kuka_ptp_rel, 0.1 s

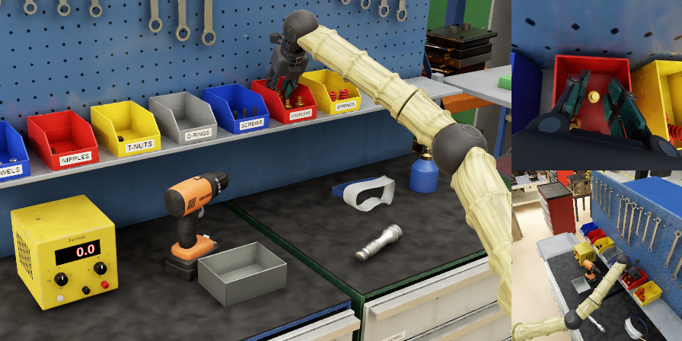R joints 142 65 56 47 73 85 33, 686 -1046 325, 29 -49 -82, -87 -49 -1, 35. Torso joints 613. Camera 383 798 877, 18 -90 -39, -98 -20 2

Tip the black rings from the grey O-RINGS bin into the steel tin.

PTP_REL {A1 1.43, A2 -0.56, A3 -0.02, A4 0.60, A5 -0.32, A6 1.62, A7 0.23}
